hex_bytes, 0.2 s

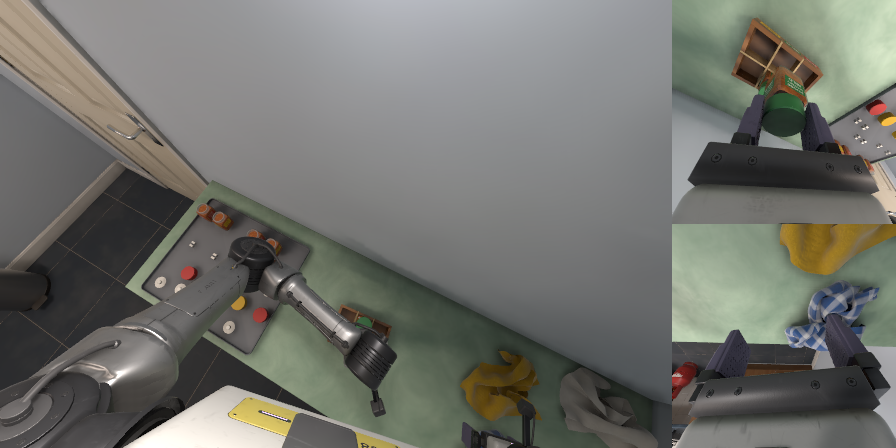R 358 712 -266, 0 100 0, 97 0 -26, 94. L 64 679 -68, 0 100 0, -100 0 -2, 46. Base. Head 15 69. Camera 883, 0 93 36, 100 0 0

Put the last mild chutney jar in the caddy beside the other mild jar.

8008008008008008000008097F38748008008009D2800800800800800
